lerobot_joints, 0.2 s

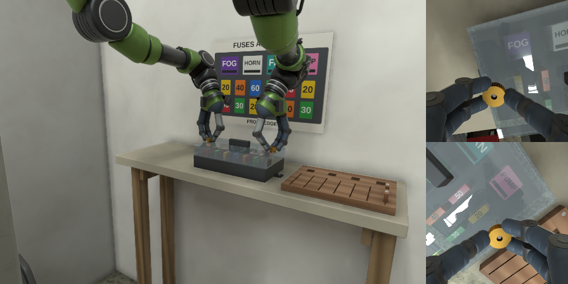R joints -8 32 45 24 -104 44, 591 -108 938, 5 -5 -100, 82 -57 7, 12, tips 0 -15 143, 12 13 145, -12 15 146. L joints -7 26 56 35 -90 75, 593 104 938, 3 6 -100, -33 -94 -6, 12, tips 0 15 143, 12 -14 145, -12 -15 145. Torso joints 834. Base. Camera -151 -390 1118, 82 53 -22, 55 -84 1
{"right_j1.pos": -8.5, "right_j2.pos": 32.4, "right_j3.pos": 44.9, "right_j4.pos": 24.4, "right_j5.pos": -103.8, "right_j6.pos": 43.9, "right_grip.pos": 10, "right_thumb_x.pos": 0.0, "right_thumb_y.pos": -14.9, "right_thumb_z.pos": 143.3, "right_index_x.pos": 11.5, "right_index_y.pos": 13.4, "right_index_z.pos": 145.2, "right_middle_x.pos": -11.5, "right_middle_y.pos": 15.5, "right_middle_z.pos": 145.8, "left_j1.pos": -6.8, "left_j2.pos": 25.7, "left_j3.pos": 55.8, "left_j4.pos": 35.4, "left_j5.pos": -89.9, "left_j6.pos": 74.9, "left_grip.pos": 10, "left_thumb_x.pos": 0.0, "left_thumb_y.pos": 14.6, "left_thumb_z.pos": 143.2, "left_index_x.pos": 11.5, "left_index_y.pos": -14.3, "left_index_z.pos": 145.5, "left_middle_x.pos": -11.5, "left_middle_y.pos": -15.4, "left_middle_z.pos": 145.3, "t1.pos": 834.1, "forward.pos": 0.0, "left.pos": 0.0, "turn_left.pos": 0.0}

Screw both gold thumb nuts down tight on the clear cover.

{"right_j1.pos": -7.2, "right_j2.pos": 29.1, "right_j3.pos": 50.4, "right_j4.pos": 30.6, "right_j5.pos": -98.6, "right_j6.pos": 58.2, "right_grip.pos": 0, "right_thumb_x.pos": 0.0, "right_thumb_y.pos": 12.1, "right_thumb_z.pos": 128.5, "right_index_x.pos": 11.5, "right_index_y.pos": -8.8, "right_index_z.pos": 134.5, "right_middle_x.pos": -11.5, "right_middle_y.pos": -9.3, "right_middle_z.pos": 133.8, "left_j1.pos": -7.0, "left_j2.pos": 26.7, "left_j3.pos": 54.3, "left_j4.pos": 34.2, "left_j5.pos": -92.8, "left_j6.pos": 69.7, "left_grip.pos": 0, "left_thumb_x.pos": 0.0, "left_thumb_y.pos": -12.2, "left_thumb_z.pos": 127.8, "left_index_x.pos": 11.5, "left_index_y.pos": 9.3, "left_index_z.pos": 134.4, "left_middle_x.pos": -11.5, "left_middle_y.pos": 8.9, "left_middle_z.pos": 133.6, "t1.pos": 834.2, "forward.pos": 0.0, "left.pos": 0.1, "turn_left.pos": 0.0}
